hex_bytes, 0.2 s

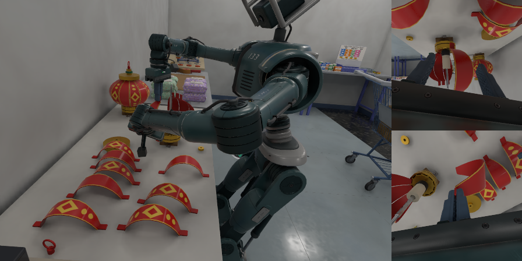R -131 278 910, -1 100 0, -45 0 -89, 2. L -138 369 753, -7 61 79, -96 -25 11, 76. Base. Camera 1319, 3 41 91, 100 -8 0

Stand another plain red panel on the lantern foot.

6FD6F5808807818ABAFFF81B8EE9057DA9C3AE061C800800800
